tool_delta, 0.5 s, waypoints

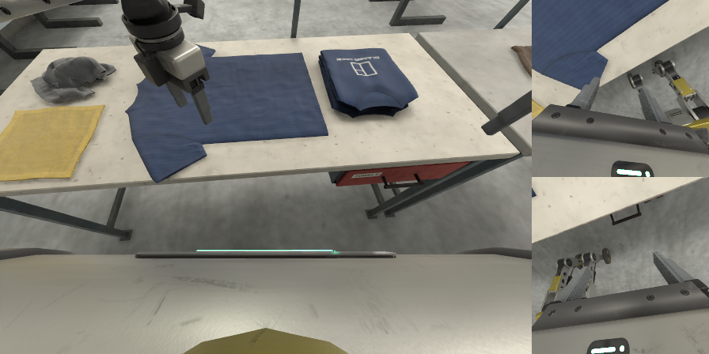R 439 220 213, 0 100 0, 100 0 0, 110. L -148 253 293, 1 100 0, 78 0 -63, 70. Base. Head 0 62. Camera 1257, 0 88 47, 100 0 0

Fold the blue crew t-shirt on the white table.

R500500500 L456453547500500538490 B500500500 E499499
